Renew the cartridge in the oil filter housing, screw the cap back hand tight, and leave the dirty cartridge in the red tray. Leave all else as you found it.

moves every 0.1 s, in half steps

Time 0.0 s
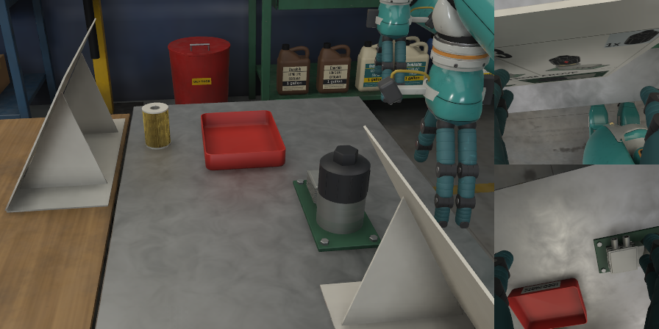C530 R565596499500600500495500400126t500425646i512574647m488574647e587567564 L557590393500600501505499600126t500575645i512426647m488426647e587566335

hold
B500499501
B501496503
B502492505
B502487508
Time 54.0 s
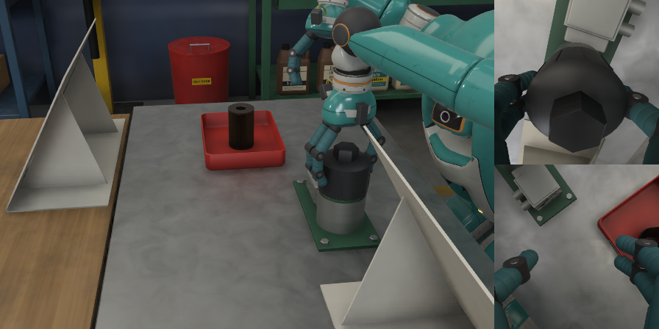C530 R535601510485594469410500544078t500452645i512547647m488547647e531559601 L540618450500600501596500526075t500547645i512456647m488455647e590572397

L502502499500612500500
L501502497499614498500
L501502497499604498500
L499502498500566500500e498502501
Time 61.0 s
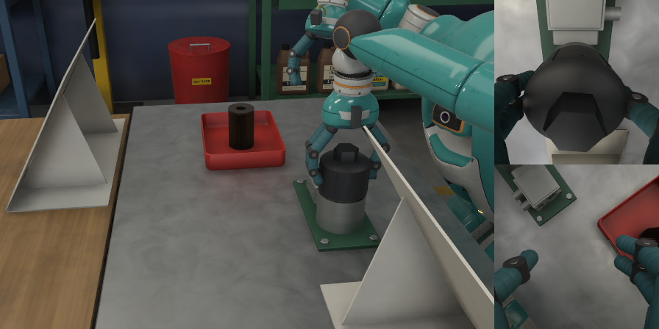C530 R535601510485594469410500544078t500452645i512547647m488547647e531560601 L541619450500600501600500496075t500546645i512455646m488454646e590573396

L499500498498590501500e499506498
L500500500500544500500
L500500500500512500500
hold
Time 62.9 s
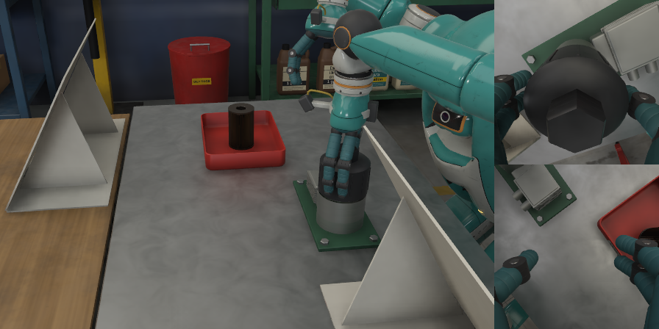C530 R535601510485594469410500544078t500452645i512547647m488547647e531559601 L541619450500600500530500595088t500553645i512448647m488448647e591569397

L500500500498386501500e504486503
L500500500499384503500
L500498500501384502500
L499500498501384502500e505488502
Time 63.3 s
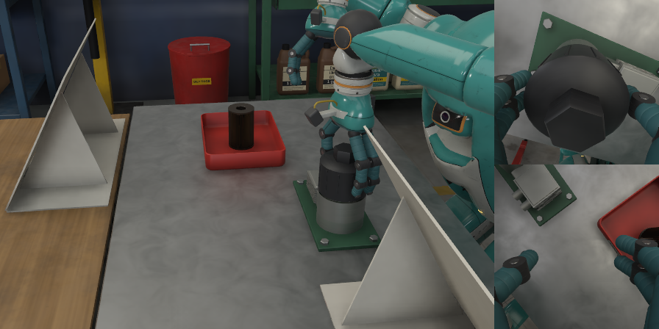C530 R535601510485594469410500544078t500452645i512547647m488547647e531560601 L541619450500600500448500586088t500553645i512448647m488448647e592567397

L499500498500386500500
L500500500500386500500
L500500500498384501500e505482504
L500500500499386503500
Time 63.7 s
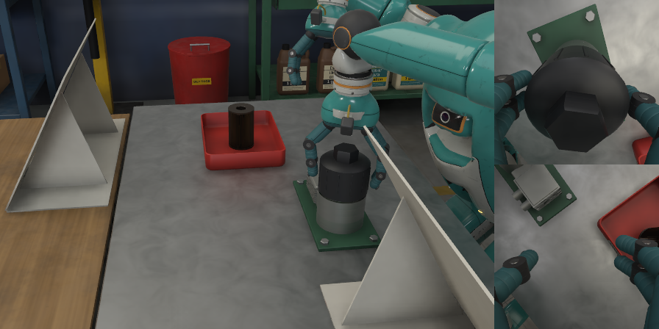C530 R535601510485594469410500544078t500452645i512547647m488547647e531560601 L540619450500600500402500518088t500553645i512448647m488448647e592564398

L500500500501384502500
L500500500501384502500
L500500500500384500500e503484505
L500500500500392500500
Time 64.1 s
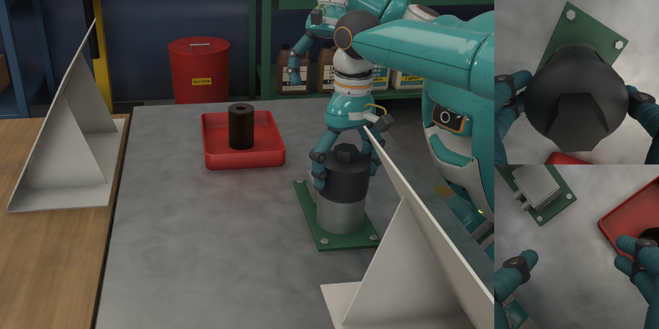C530 R535601510485594469410500544078t500452645i512547647m488547647e531560601 L540619450500600500422500438088t500553645i512448647m488448647e593561399

L500498500500432500500
L500500500500476500500
L500500500
hold
Lt500496500i500504500m500504500
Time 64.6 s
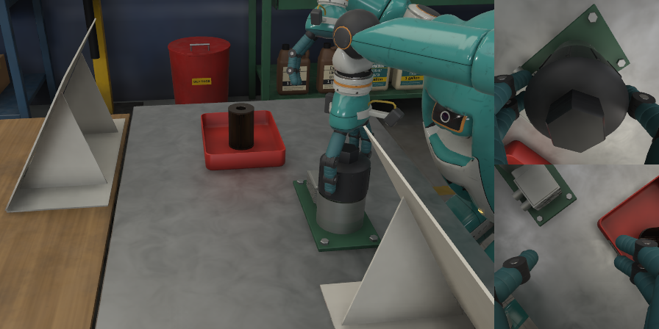C530 R535601510485594469410500544078t500452645i512547647m488547647e531560601 L540619450500600500444500417088t500553645i512448647m488448647e593560399

Lt500489500i500511500m500511500
Lt500492500i500505500m500505500
Lt500503500
Lt500493500i500507500m500507500
Lt500479499i500518499m500518499
Lt500466494i500527496m500527496
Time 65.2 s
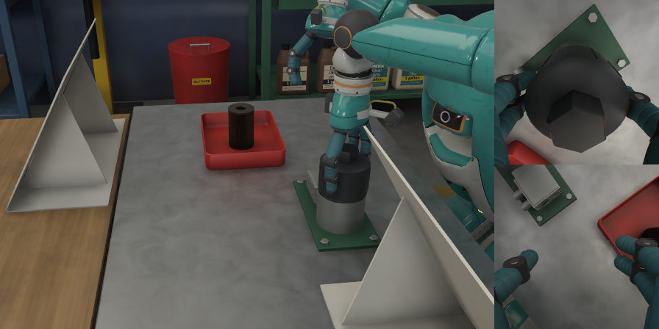C530 R535601510485594469410500544078t500452645i512547647m488547647e531560601 L541619450500600500444500417077t500548646i512454647m488454647e593560399

hold
L500500500500504500500t500465492i500529495m500529495
L500500500500524500500
L500500500500548500500
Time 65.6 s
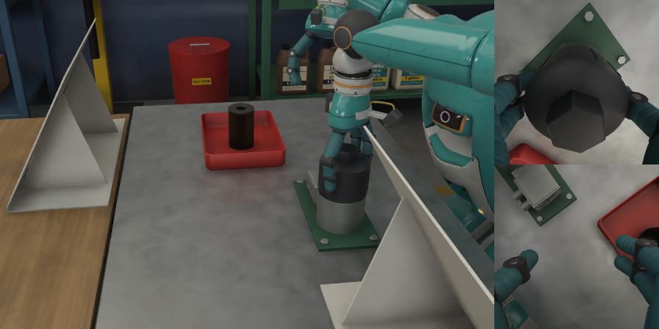C530 R535601510485594469410500544078t500452645i512547647m488547647e531559601 L540619450500600500435500424075t500546645i512455647m488454647e593560399

L500500500500578500500t500466493
L500500500499602498500e497506499
L501500502499614498500
L501500502500616500500
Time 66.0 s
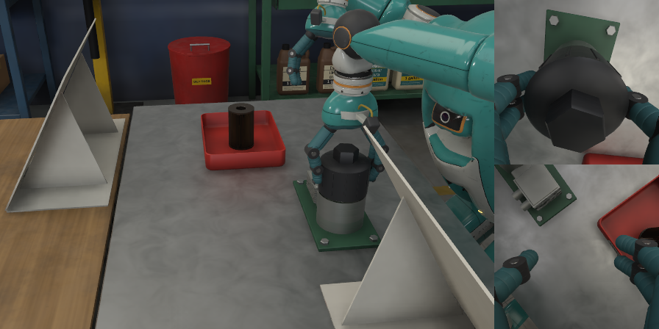C530 R535601510485594469410500544078t500452645i512547647m488547647e531560601 L540619450500600500401500489075t500547645i512455647m488454647e593562398

L501500502502616499500
L501500502499614498500e496510497
L501500502499614498500
L503500501499616498500
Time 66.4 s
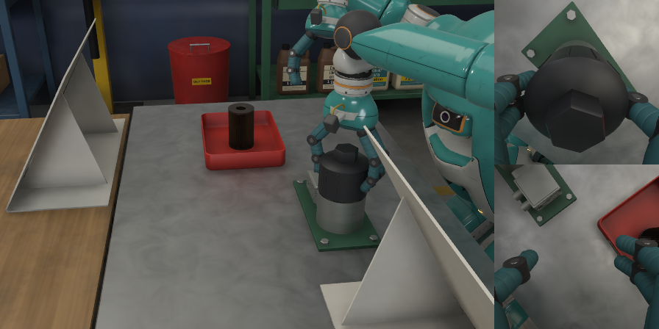C530 R535601510485594469410500544078t500452645i512547647m488547647e531559601 L540619450499600500426499567075t500546645i512455647m488454647e592565397

L503500501501616497500e498512497
L503500501498614497500
L503500501499616498500
L503500501499616498500e496508500
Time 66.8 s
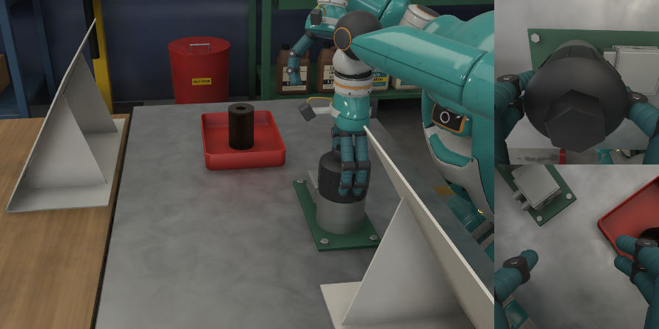C530 R535601510485594469410500544078t500452645i512547647m488547647e531560601 L540619450499600501502499600075t500546645i512455647m488454647e591568397

L503500501497614499500
L503500501497614499500
L502500499499616498500
L502500499497616499500e496508500
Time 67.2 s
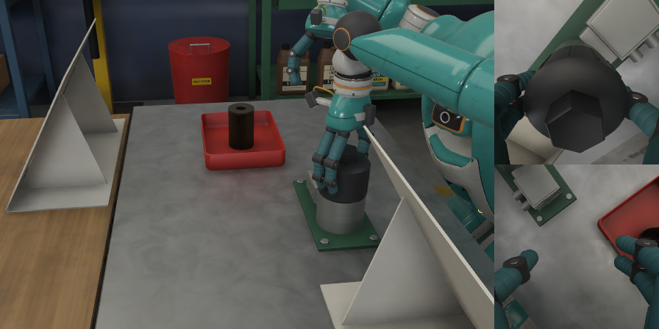C530 R535601510485594469410500544078t500452645i512547647m488547647e531560601 L540620450500600501576499564075t500546645i512455647m488454647e590571396

L502502499497616499500
L502500499497616499500
L502500499500614500500e497510499
L502500499500608500500
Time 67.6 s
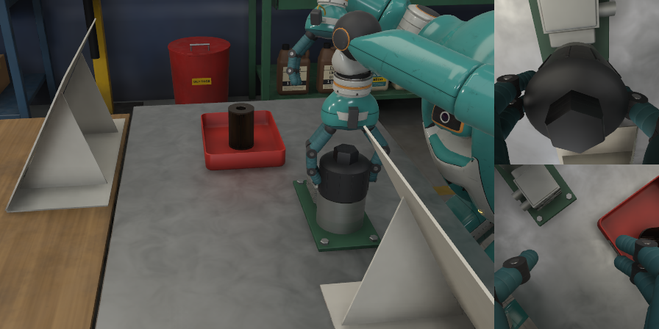C530 R535601510485594469410500544078t500452645i512547647m488547647e531560601 L541620450500600501599500486075t500546645i512455647m488454647e590573396

L500500500498568501500
L500500500498526501500
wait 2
Lt500474496i500522497m500522497
Lt500491500i500508500m500508500
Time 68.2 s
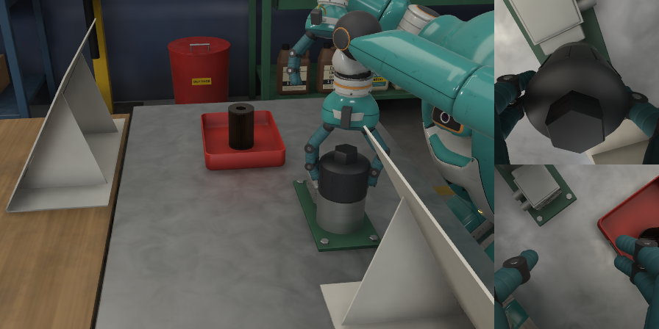C530 R535601510485594469410500544078t500452645i512547647m488547647e531560601 L541620450500600500594500466075t500547645i512455647m488454647e589574396

Lt500501500i500499500m500499500
L500500500500494500500t500502500i500498500m500498500
L500500500500476500500t500503500i500497500m500497500
L500500500500452500500t500504500i500496500m500496500
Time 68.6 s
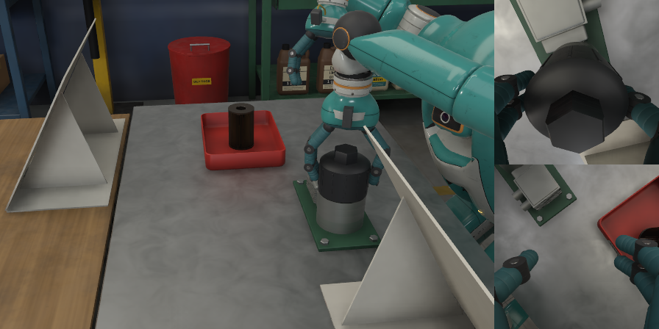C530 R535601510485594469410500544078t500452645i512547647m488547647e531560601 L541620450500600500597500477082t500550645i512451647m488451647e589574397

L500500500501422502500t500505500i500495500m500495500e504490500
L500500500501398502500t500503500i500497500m500497500
L500500500500388500500m500499500e504484503
L500500500500384500500
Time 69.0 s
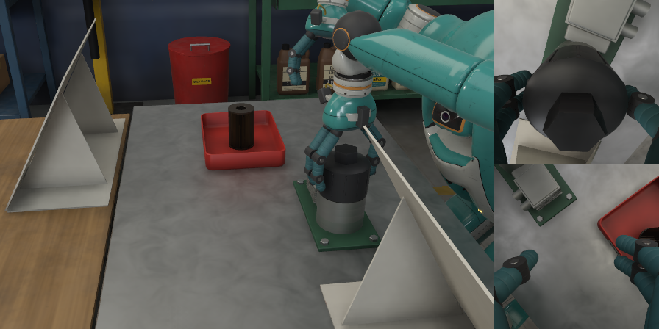C530 R535601510485594469410500544078t500452645i512547647m488547647e531560601 L541620450501600500587499549088t500553645i512448647m488448647e590572397

L500500500499386503500
L500500500499384503500e505486502
L500500500500386500500
L500500500500386500500
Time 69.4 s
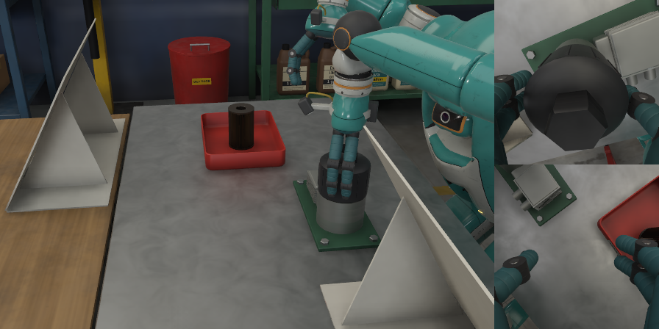C530 R535601510485594469410500544078t500452645i512547647m488547647e531560601 L541620450500600500520500598088t500553645i512448647m488448647e591569397

L500500500501384502500e505486502
L500500500499384503500
L502500499501384502500
L500500500500386500500
